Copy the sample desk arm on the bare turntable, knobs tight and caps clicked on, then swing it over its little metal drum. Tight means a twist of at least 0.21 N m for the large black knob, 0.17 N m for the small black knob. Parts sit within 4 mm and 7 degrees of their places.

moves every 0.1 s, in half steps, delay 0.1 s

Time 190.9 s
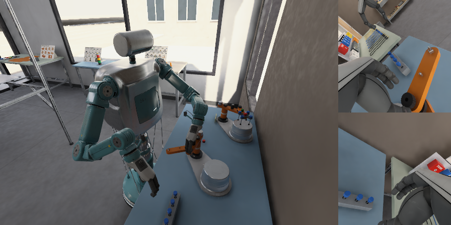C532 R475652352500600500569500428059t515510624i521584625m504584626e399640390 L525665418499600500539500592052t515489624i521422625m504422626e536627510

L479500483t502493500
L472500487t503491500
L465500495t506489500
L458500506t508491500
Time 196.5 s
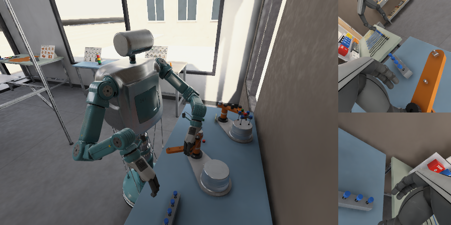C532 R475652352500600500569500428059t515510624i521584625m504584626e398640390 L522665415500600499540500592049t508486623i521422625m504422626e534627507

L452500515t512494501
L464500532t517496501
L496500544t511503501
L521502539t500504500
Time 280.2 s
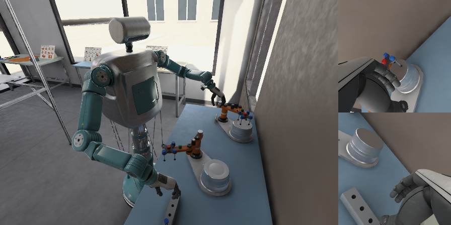C532 R493671354500600502600500492040t515520624i521574625m504574626e407622387 L585652514500600500407500537031t515476624i522430626m504430625e524611586

R496558445498526501500
R498548465498516501500
R500530486497508499500
hold
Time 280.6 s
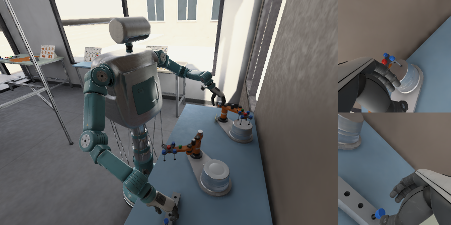C532 R492683340500600501595501470040t515520624i521574625m504574626e414624389 L585652514500600500407500537031t515476624i522430626m504430625e524611586

hold
hold
R502512499t500503500i500498500m500497500
R502526499t500505500i500496500m500495500
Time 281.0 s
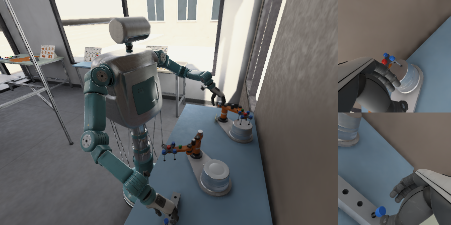C532 R492686339500600500595500468040t515520624i521574625m504574626e414624389 L585652514500600500407500537031t515476624i522430626m504430625e524611586

R502534499i500496500m500495500
R500534500t500504500i500496500m500494500
R500528500t500504500i500496500m500494500
R500520500i500496500m500494500
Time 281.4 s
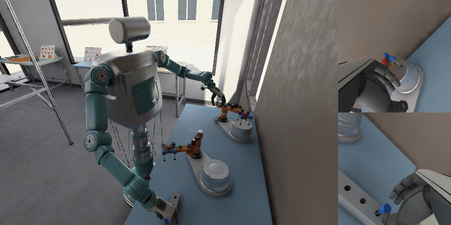C532 R492692339500600500595500468030t515525624i521570625m504569626e417625390 L585652514500600500407500537031t515476624i522430626m504430625e524611586

Rt500503500i500496500m500494500
Rt500504500i500496500m500494500
Ri500496500m500494500
Rt500504500i500496500m500494499
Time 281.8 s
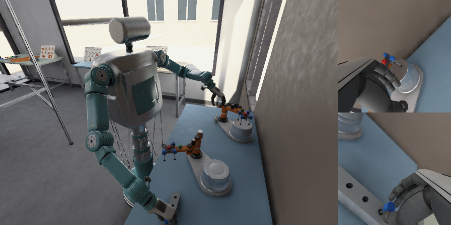C532 R492695339500600500595500468021t516528624i521566625m504562626e418625391 L585652514500600500407500537031t515476624i522430626m504430625e524611586

Rt500504500i500496500m500494499
Rt499499500i500496500m500499499
Ri500495500
R500502500t500504499i500499500m500498499
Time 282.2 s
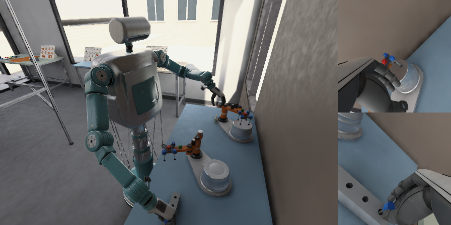C532 R492695339500600500595500468014t516530625i521561625m504557626e418625391 L585652514500600500407500537031t515476624i522430626m504430625e524611586

Rt501511498i500498499m500496499
R500496500t501513497i499497498
R500476500
R500454500i499494498m501495498
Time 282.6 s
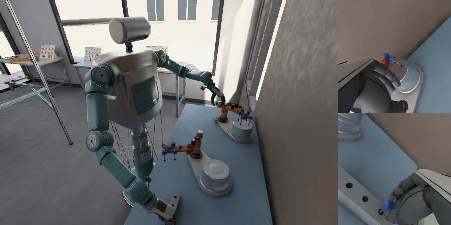C532 R492694339500600500595500468013t516531624i521561625m504557626e418625391 L585652514500600500407500537031t515476624i522430626m504430625e524611586

R500438507500498500500
R500432514500494500500
R498424533500488500500
R498418550500480500500t500511497i500493498m500494498
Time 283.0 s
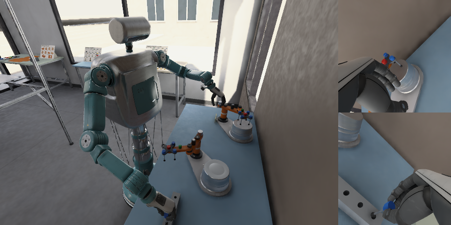C532 R492683340500600500595500469012t516532624i521561625m504557626e412624389 L585652514500600500407500537031t515476624i522430626m504430625e524611586

R497418563501474502500t501512497i500492498
R497420567503472501500t501513496m500494497
R498422572503472501500i499492497m500494497
R497424574502470499500
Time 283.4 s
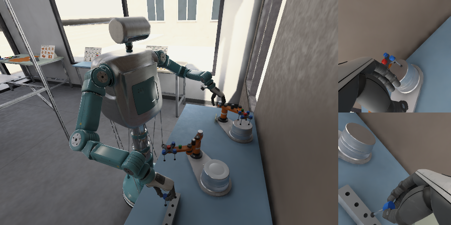C532 R491666352500600499599500486012t516532624i521560625m504556626e404621386 L585652514500600500407500537031t515476624i522430626m504430625e524611586

R495428578502468499500
R495432581503468501500
R497438584501466502500
R498442589501464502500
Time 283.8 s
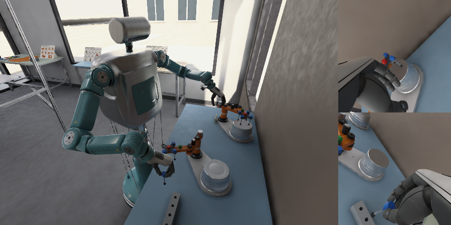C532 R490650369500600500600500507012t516532624i521560625m504556625e399617384 L585652514500600500407500537031t515476624i522430626m504430625e524611586

R496450594503462501500
R496458597502460499500
R497472602502458499500
R498482603503458501500
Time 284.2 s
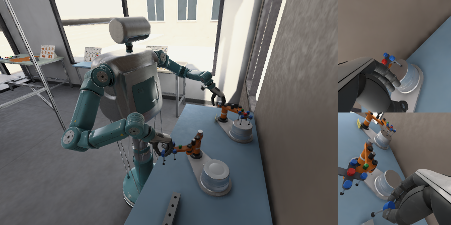C532 R489640388500600499594500534012t516532624i521561625m504556625e401615382 L585652514500600500407500537031t515476624i522430626m504430625e524611586

R496494604503458501500
R496506604500458500500
R495520603500458500500t499509498i500495499m501495498
R496530597503462501500
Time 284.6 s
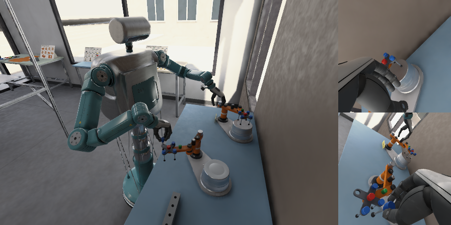C532 R488638410500600499579500561012t516532624i521561625m504556625e407618384 L585652514500600500407500537031t515476624i522430626m504430625e524611586

R497534574503470501500t499510497i500494498
R498532550500480500500t499510497i500495498
R500522524500490500500
hold
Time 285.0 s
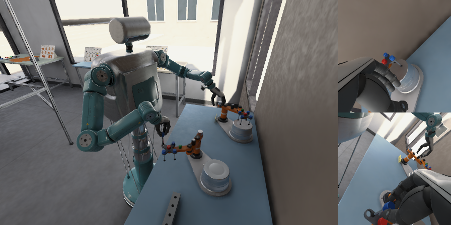C532 R488645426500600499564500577012t515531625i521560625m504556626e411623388 L585652514500600500407500537031t515476624i522430626m504430625e524611586

hold
hold
R497510499499500498500
R496522501497500495500
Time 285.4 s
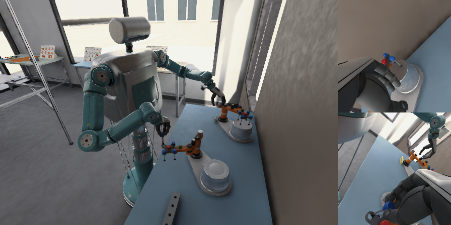C532 R488646427500600500563500578012t515531624i521560625m504556626e412623388 L585652514500600500407500537031t515476624i522430626m504430625e524611586

R497530502e482514512
R498534501
R500542500
R500552500
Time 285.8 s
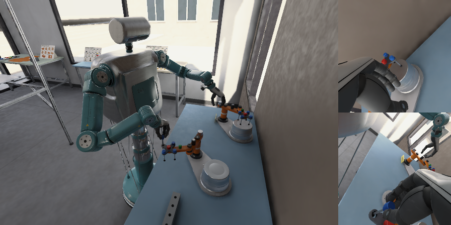C532 R487652427502600498563500578012t515531624i521560625m504556626e408626390 L585652514500600500407500537031t515476624i522430626m504430625e524612586

R500550500
R500540500
R500532500
R500524500
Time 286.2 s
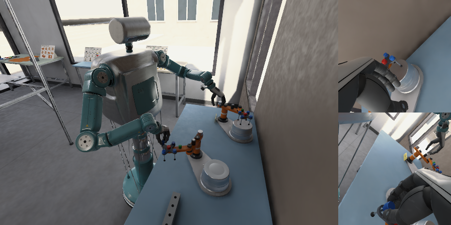C532 R487660428502600498563500578012t515531624i521560625m504556626e406628393 L585652514500600500407500537031t515476624i522430626m504430625e524611586

R500512500t501510497m500494497
Rt501511497
hold
Ri500494498
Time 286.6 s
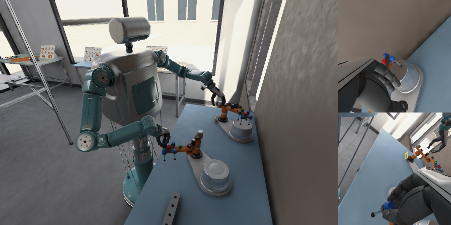C532 R487664427502600498563500578012t516531624i521560625m504556625e405628394 L585652514500600500407500537031t515476624i522430626m504430625e524611586

R499502498
R499500498
R498500497t500509498i499496499
hold
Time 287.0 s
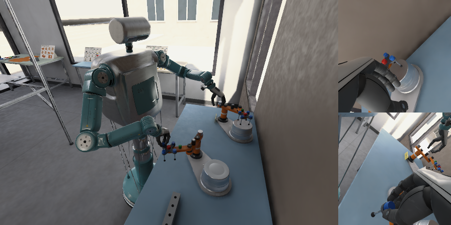C532 R487665427502600498563500578012t516531624i522560625m504556625e405628393 L585652514500600500407500537031t515476624i522430626m504430625e524612586

hold
R500500500i500495499
hold
Rt500507498i500496499m500496498
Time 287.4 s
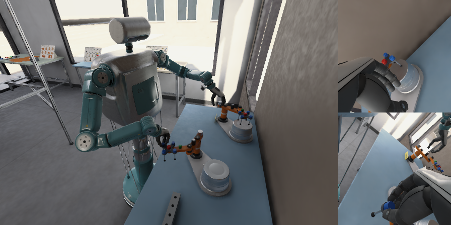C532 R487664427502600498563500578012t516531625i521561625m504556625e405628393 L585652514500600500407500537031t515476624i522430626m504430625e524612586

Rt500503499i500499499m500499499
R500498500t500499500i500501500m500501500
Rt500499500i500502500m500501500
R500494500t500498500i499502500m500502500
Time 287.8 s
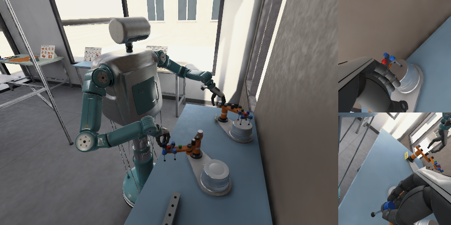C532 R487664427502600498563500578014t516530625i522561625m504557625e405628393 L585652514500600500407500537031t515476624i522430626m504430625e524612586

R503476501t500498500i499503500m500502500
R508458502500504500500t500495500i500506500m500507500
R528458505500522500500t500490500i500511500m500514500
R548470511501542502500t500488500i500514500m500516500
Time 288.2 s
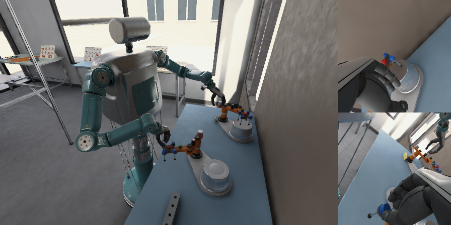C532 R488660427502600498564500577020t516528625i521565625m504560625e406627392 L585652514500600500407500537031t515476624i522430626m504430625e524612586

R561482514501556502500i500509500m500513500
R565488517500562500500t500496500e545534549
R567492517502564499500
R569496516502564499500
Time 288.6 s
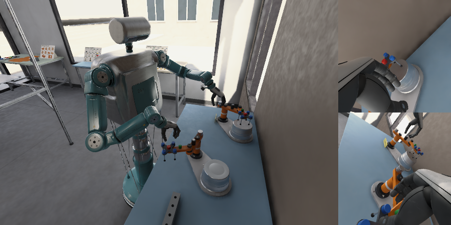C532 R497655429501600498584500554045t516517625i521577625m504576625e415632398 L585652514500600500407500537031t515476624i522430626m504430625e524611586

R572502517500564500500
R570504518500564500500
R569506516499566498500e565510560
R567508517499566498500e568494536
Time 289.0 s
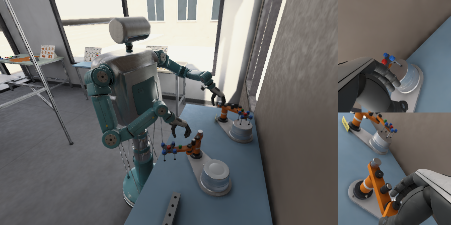C532 R512655433500600500599500510046t516516625i521577625m504577625e428637412 L585652514500600500407500537031t515476624i522430626m504430625e524611586

R569512516499564498500e571486534
R569518516501560497500e567488549
R552524513501544497500
R530526509500526500500
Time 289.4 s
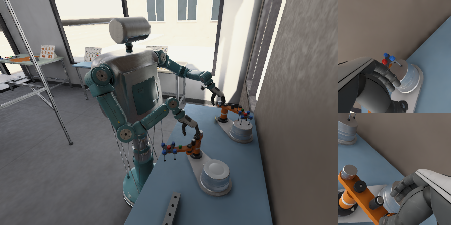C532 R529657436500600500591500459046t516516625i521577625m504577625e443636421 L585652514500600500407500537031t515476624i522430626m504430625e524611586

R512518504500512500500
hold
hold
hold
